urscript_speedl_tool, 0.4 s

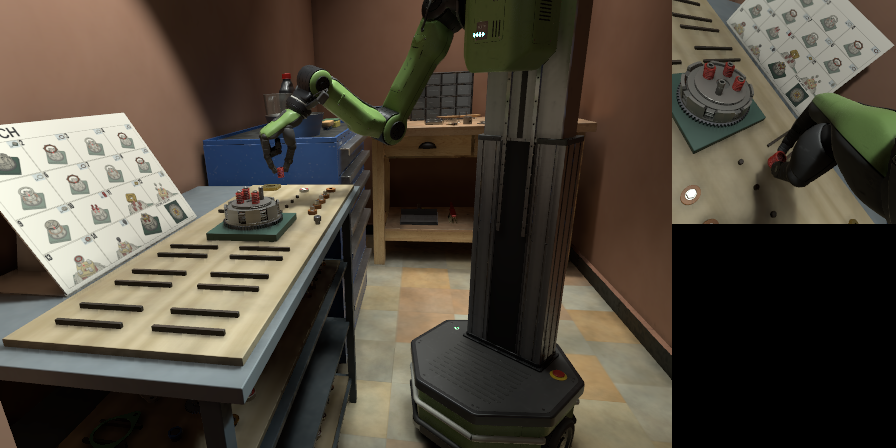R -146 180 1020, 0 100 1, -96 0 -29, 4, tips 15 33 124, 16 59 125, 7 45 63, -10 43 56. Base. Camera 1121, -1 31 95, 100 5 0

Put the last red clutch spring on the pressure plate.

speedl(in_tool([0.187, 0.104, -0.056, -0.01, 0.00, -0.51]), a=5)
rq_move(255)
set_thumb([0.000, 0.000, 0.000])
set_index([0.000, 0.000, 0.000])
set_middle([0.000, 0.000, 0.000])
set_ring([0.000, 0.000, 0.000])
set_base([0.000, 0.000, 0.000])
